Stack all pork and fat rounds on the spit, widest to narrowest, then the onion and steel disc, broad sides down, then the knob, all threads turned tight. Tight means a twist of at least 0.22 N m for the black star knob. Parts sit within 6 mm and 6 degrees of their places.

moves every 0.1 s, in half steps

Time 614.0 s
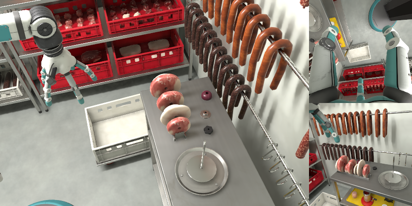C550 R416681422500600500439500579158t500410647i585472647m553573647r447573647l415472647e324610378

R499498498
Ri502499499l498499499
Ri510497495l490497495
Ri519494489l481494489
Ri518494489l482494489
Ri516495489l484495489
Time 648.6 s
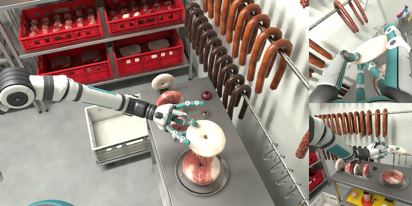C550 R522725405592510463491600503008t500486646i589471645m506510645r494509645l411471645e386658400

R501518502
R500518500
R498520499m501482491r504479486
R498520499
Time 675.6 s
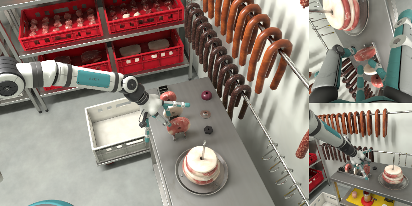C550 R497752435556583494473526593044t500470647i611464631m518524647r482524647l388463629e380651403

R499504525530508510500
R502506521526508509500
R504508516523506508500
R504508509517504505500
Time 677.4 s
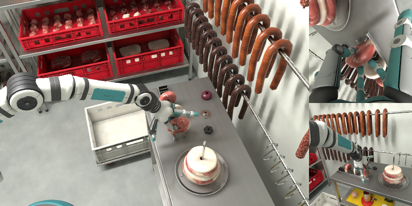C550 R505768442549587511478500598046t500469647i611464631m518525647r482525647l388463629e389667402

hold
hold
Rt500502500i502499498m499498500r501498500
Rt500506500m497496500r503496500
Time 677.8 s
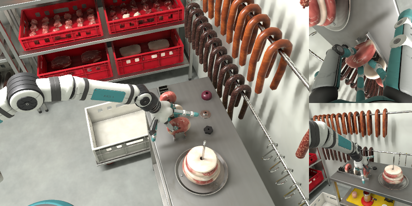C550 R505768442549587511478500598044t500470647i611464630m517524647r483524647l388463629e389667402

Rt500509500m495493500r505493500
Rt500511500i501500499m494491500r506491500
Rt500511500m493490500r507490500
Rt500506497i499500500m497496498r503496498
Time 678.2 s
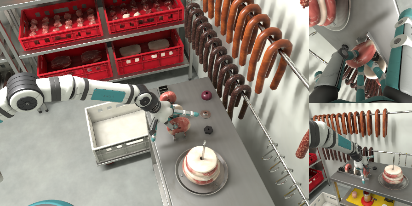C550 R505767442549586511478500598026t500479648i611464631m512517648r488517648l388463629e389667402

R498498499t500514490i498501502m493490492r507490492l503501503
Rt500522483i496501504m489484486r511484486l506502505
R498494499t500522485i494502505l507503506
R498478499i494502505l506502505
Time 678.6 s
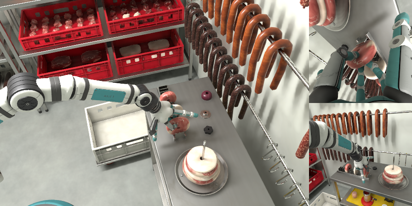C550 R505767442549587511478500598022t500481645i606466635m510516644r490516645l394465635e389667402

R499460498t500522486i494502505m491484490r509484490l506502505
R499444498494500498500i495502504r509483490l506502505
R498438493488498497500l506502504
R501434490477496494500
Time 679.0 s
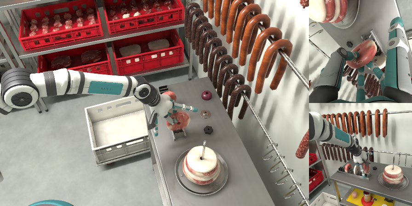C550 R505756441550586506477506597022t500481645i601468640m510516644r490516645l400468640e387662402

R502436484467496493500
R505434481461496491500m492483490r508483489l503501502
R505434474457496490500l505502503
R508432469452494487500
